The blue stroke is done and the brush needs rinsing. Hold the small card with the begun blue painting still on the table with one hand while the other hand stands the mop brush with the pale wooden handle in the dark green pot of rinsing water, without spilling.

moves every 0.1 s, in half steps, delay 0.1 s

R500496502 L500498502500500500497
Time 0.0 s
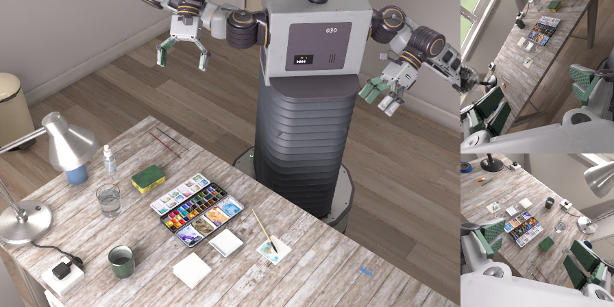C544 R469719570489573433402504520112e437721690 L611738553440568459479536591112e712763616

R507502496500498500500 L495500495502498500500
R519510486502496502493 L485506485504494501490
R534522468504492501500 L469514470506488501500
R545534454506488501492 L456520454509484502489
R554544446507484503500 L445524442511482502500
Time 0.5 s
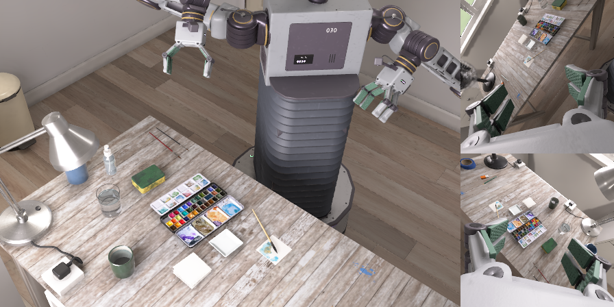C544 R474723565491575434401503516103e435720685 L606741547442570458473532591100e709763611

R557550443505484503490 L440528437511480502483
R560554444504484501500 L438530438511478504500
R560554446504484501488 L438532438511478504479
R560556446504484501500 L440534437511478502500
R558558445504484501487 L440536437509478502478
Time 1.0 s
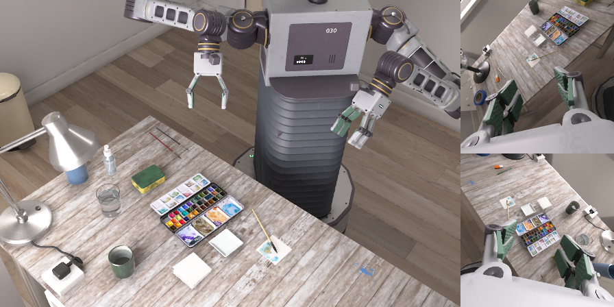C544 R490738548499579438400500501079e428720660 L589750529449574456455521587064e693764596

R556562447504486501500 L440538439509478504500
R556564447504486501488 L440542439509478504478
R557562449504484501500 L442544441507478505500
R555564450502484502489 L444548440507478505481
R555568450502486502500 L447550442507478503500e428512478
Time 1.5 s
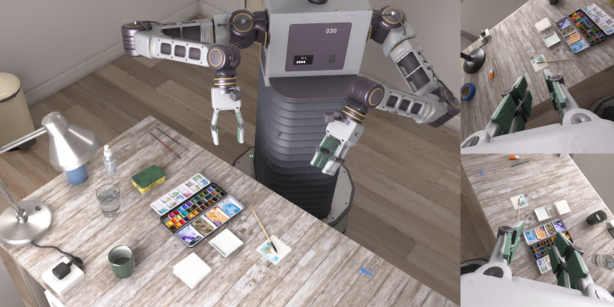C544 R505757532507582443401499487057e428734632 L572763511457577453438512577031e675764585

R553570452502486502491e528558429 L445552444507478503485
R551570452502486502500e528552439 L446558446507478505500
R549570453502486500495 L450560447505480505494
R550574455502484500500 L453564451505480505500
R546574456502484502500 L455566452505478505495
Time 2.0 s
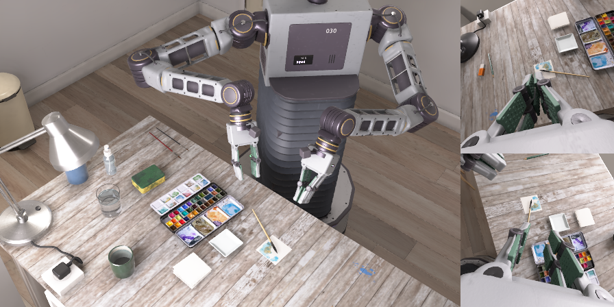C544 R519777518514584448404499473038e436750613 L557780496464580451424505564003e656766580

R543574460502486502500 L458568458505480503500
R536570466502486500500 L465564462503482503500
R529560473500490500500 L473556471503486503500
R522550479500494500500 L479546480500490502500
R516538486500496500500 L487534486
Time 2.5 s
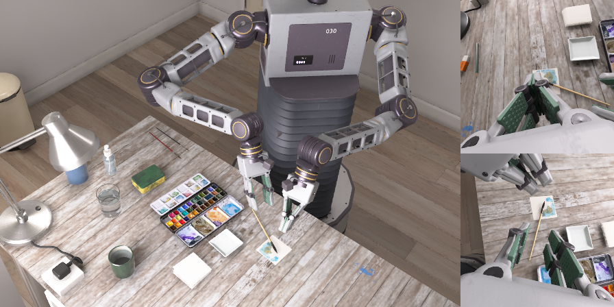C544 R529797508519586452407500462038e444762604 L547797485470581450414500552000e640768580

R510524492 L494526493
R505514497 L497516497500500502500
hold
hold
hold
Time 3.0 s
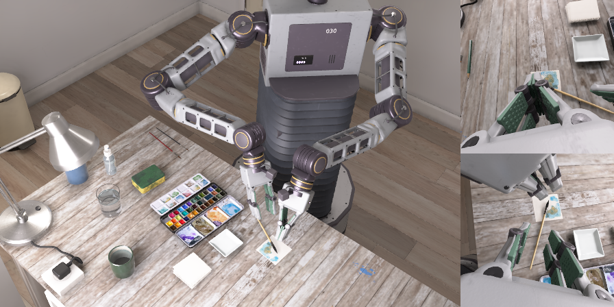C544 R530803506520586452408500461038e447765603 L545803483470581449414500551000e636768580

R502496502
L503496503
L505494503
L505494503
L503494503
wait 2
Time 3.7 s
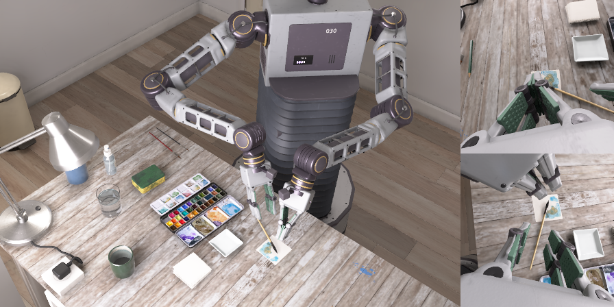C544 R530803506520586452408500461038e447765603 L545802483470581449414500551000e636769580

hold
R502504498 L503504497
R500512492 L505512493
R499522488 L506520491
R497528486 L508524490
R498530492 L507524494
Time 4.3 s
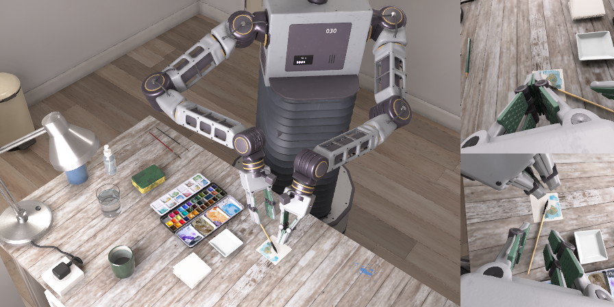C544 R530807504520586452408500461038e447766602 L546806481470581450414500551000e635769580

R502526498 L504522499
R502518502 L502514502
R500510502 L502508502
R500508502 L500506502
L500508502
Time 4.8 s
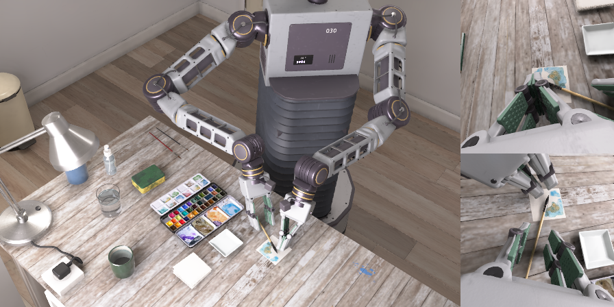C544 R530812503520585452408499461038e448768602 L547811480470581449414500550000e635770581

R500508502500500500497 L502506502
L502506502
L502506502
R502506502
L502508502
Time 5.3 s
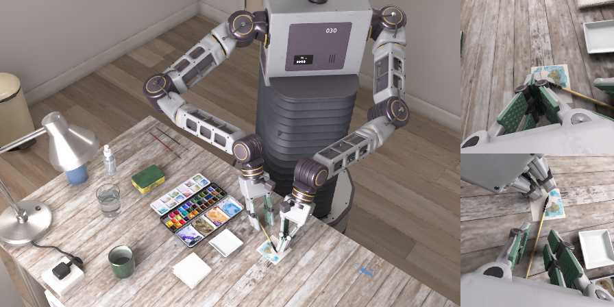C544 R530812503520585451408499461035e448768602 L547813480470581449414500551000e635771582

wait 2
R502508502502500500490
R500508502502500500490 L502506502
R502508502500500500490 L502504502
R505508503500500500497
R503508503500500498490
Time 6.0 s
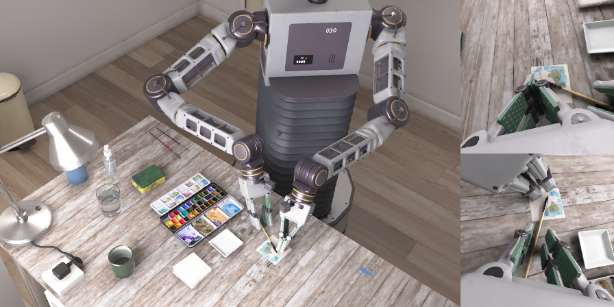C544 R530812503520585452408499461024e448768602 L547813480470581449414500551000e635771581

R503508503502500498490 L500502502
R503508503502500500484
hold
L502502502
hold
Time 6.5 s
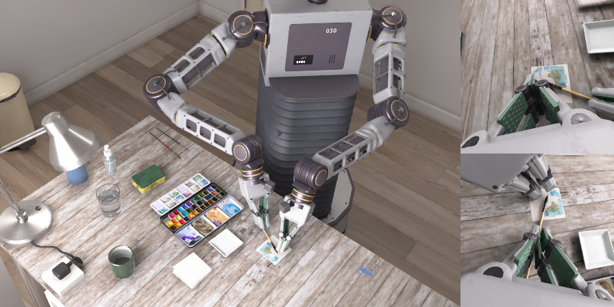C544 R529812502520585452408499461004e448768602 L547813480470581449414500551000e635771581

R501500504
R495490505
R485474507
R473458510
R465456509
R467462509 L502500502
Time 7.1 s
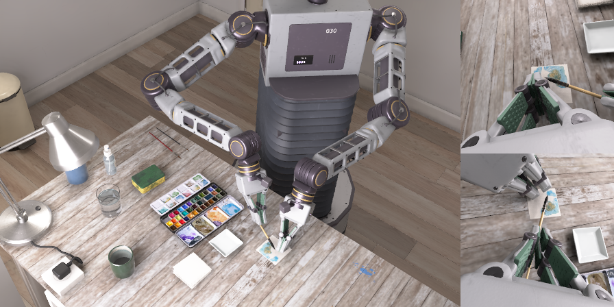C544 R526807504520585452408500461004e446765604 L547813480470581449414500551000e635771581

R477472507
L502502502
hold
R502498502
hold
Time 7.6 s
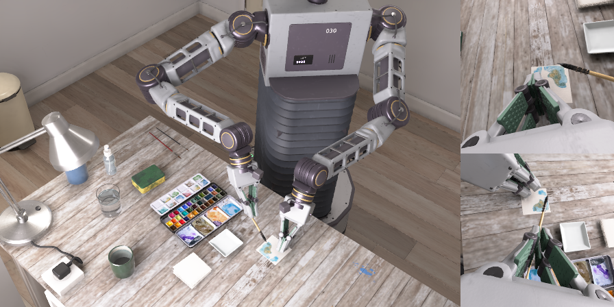C544 R521802505520585452408500461004e442762607 L547813480470581449414500551000e635771581

hold
R500496502
R501494504
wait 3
R484490499497498505500
R460480496494492511500
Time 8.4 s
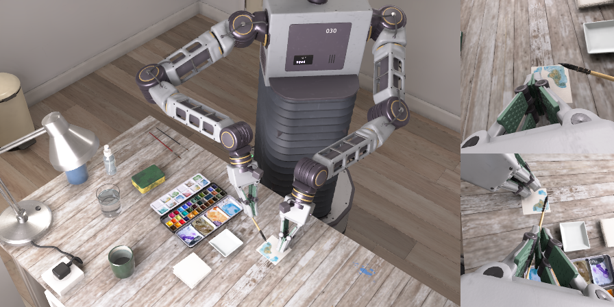C544 R520802505520585452408499461004e442762607 L547813480470581449414500551000e635771581

R435470491492488520500
R417464487489484525500
R407460485490484529500
R403462484490484531500
R402462480493484532500
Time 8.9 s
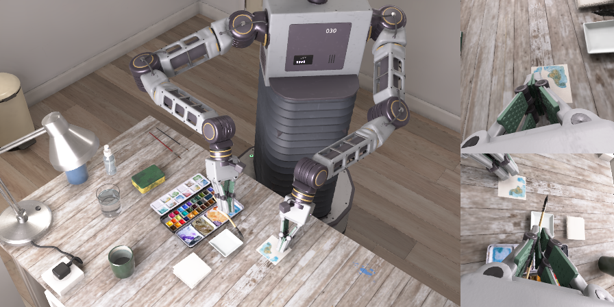C544 R499793502508584446416477451004e437754613 L547813480470581449414500551000e635771581

R403462478494482532500
R407462477496484531500
R407464477499484533500
R411466476501484533500
R415468475501486533500
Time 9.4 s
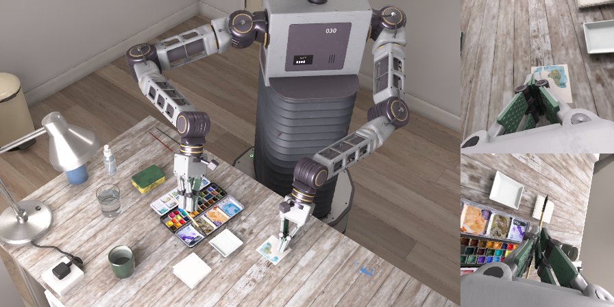C544 R472784495492582444436452439004e434748617 L547813480470581449414500551000e635771581

R418466472503486534500
R420468472505484534500
R424470471507486533500
R429472472509486533500
R437474471511486532500
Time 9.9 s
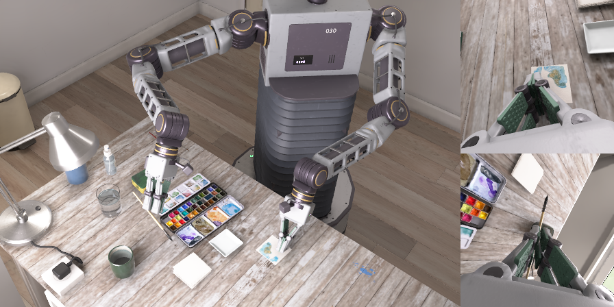C544 R450776487475580446463440429004e435747614 L547813480470581449414500551000e635771581

R438474468513486532500
R442476467515486532500
R448480468516488529500
R454484467518488529500
R460486468518488527500
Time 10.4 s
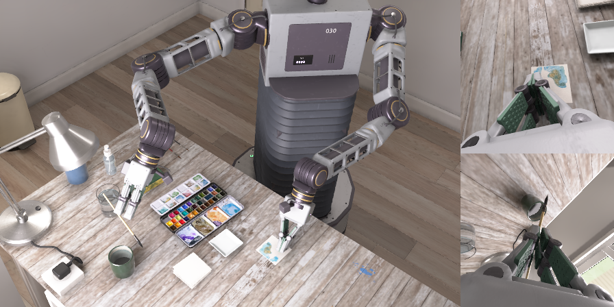C544 R433771478459579454489445417004e441747603 L547813480470581449414500551000e635771581

R471488471517490523500
R479490476516490519500
R486492483511492514500
R492494490508496510500
hold
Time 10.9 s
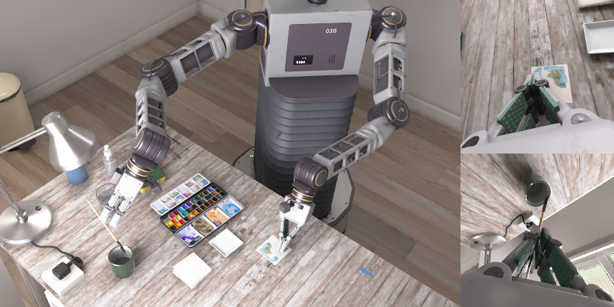C544 R425769471449577461505458409004e449746592 L547813480470581449414500551000e635771581

hold
hold
R500510502
R503524503
R503540505
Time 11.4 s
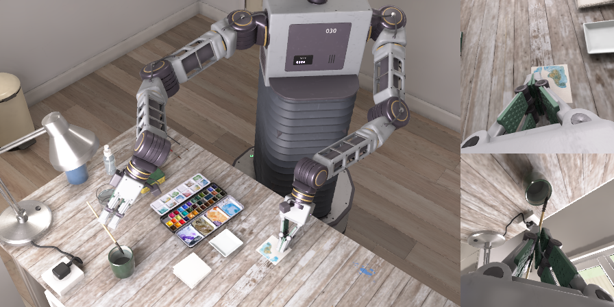C544 R425771470448577462506459409004e450746591 L547813480470581449414500551000e635771581

R501548506
R503550503
R503546503
R503538503
R503530503
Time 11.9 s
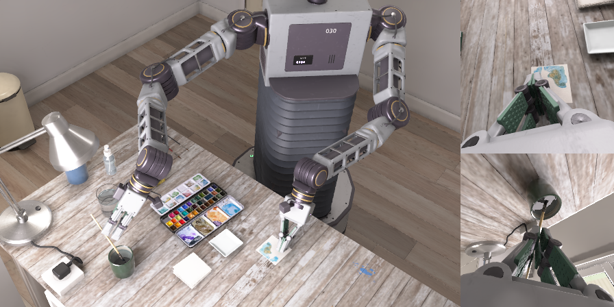C544 R425785471448577462506459409004e449750593 L547813480470581449414500551000e635771581

R502522502
R502514502
hold
hold
hold
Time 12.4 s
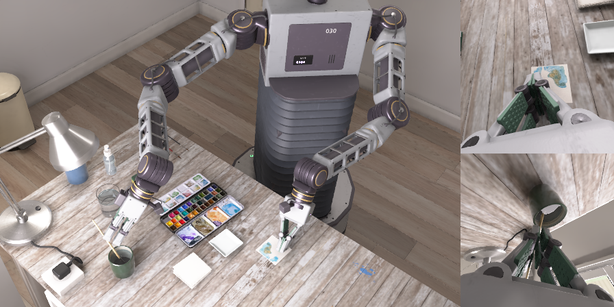C544 R425790471448577462506459409004e449752594 L547813480470581449414500551000e635771581

hold
hold
hold
R503494503
hold
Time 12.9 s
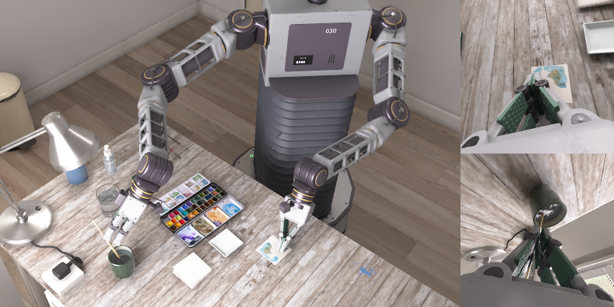C544 R425790471448577462506459409004e449752594 L547813480470581449414500551000e635771581

hold
hold
R500496502500500500537
hold
hold
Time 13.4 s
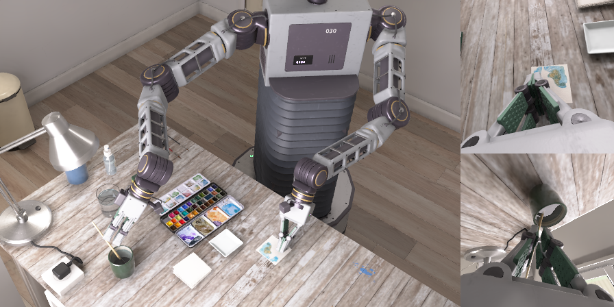C544 R425790471448577462506459409015e449751594 L547813480470581449414500551000e635771581

hold
hold
hold
R505492505
R512482510
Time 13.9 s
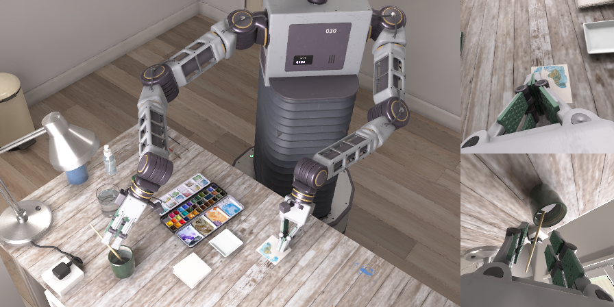C544 R425790471448577462506459409043e449751594 L547813480470581449414500551000e635771581

R519470514500500500513
R525458519
R527450523500500500527 L503492503
R532442526 L503476503
R534442526500500500525 L505450505500498500522
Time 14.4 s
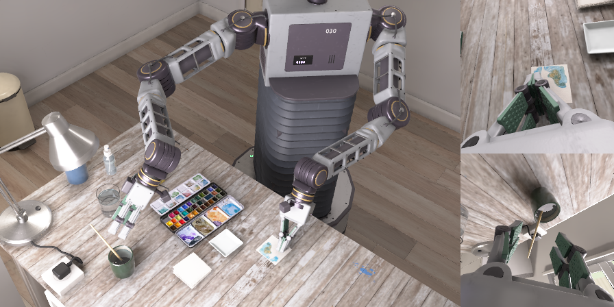C544 R431780475448577462507459409072e446749596 L547812480470581449414500551000e635771581

R529444522 L506430511
R525450519500500500525 L509424514500500500540
R519460514 L510436516500502500540
R515470511500500500515 L509450514500500500540
R512478508 L508462510500500500540
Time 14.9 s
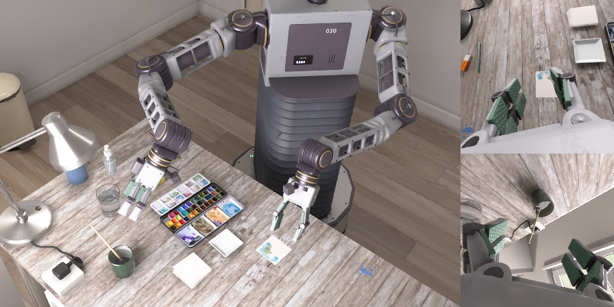C544 R438768480448576461507459409108e444746598 L548796483470581449414500550062e639766579

R506484507 L504476509500500500540
R503490505 L503490505500500500525
hold
hold
hold
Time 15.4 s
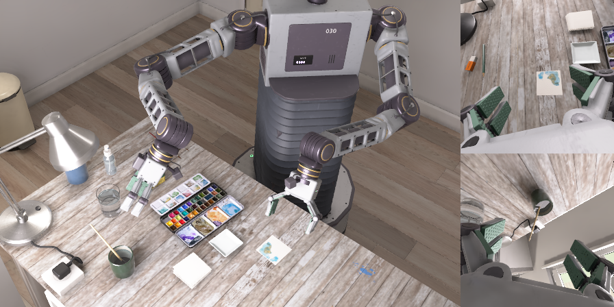C544 R439766481448576461507459409112e444745598 L549792484471581449413500550112e641765579

hold
hold
hold
hold
R502496502
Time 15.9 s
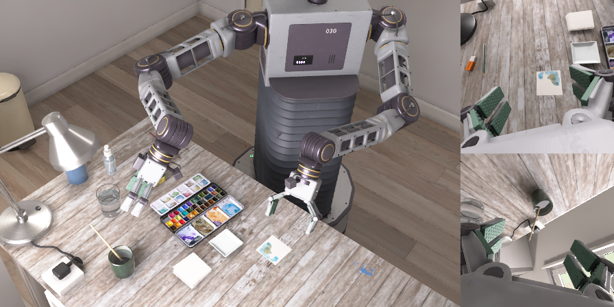C544 R439766481448576461507459409112e444745598 L549792484470581449413500550112e641765579

hold
hold
hold
hold
hold
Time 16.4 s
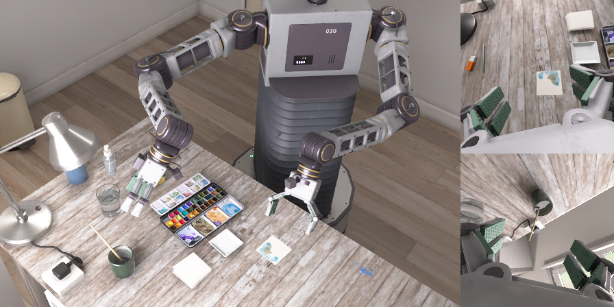C544 R439766481448576461507459409112e444745598 L549792484470581449413500550112e641765579

hold
hold
hold
hold
hold
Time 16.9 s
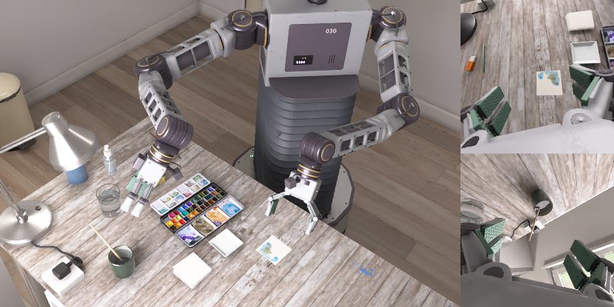C544 R439766481448576461507459409112e444745598 L549792484470581449414500550112e641765579

done
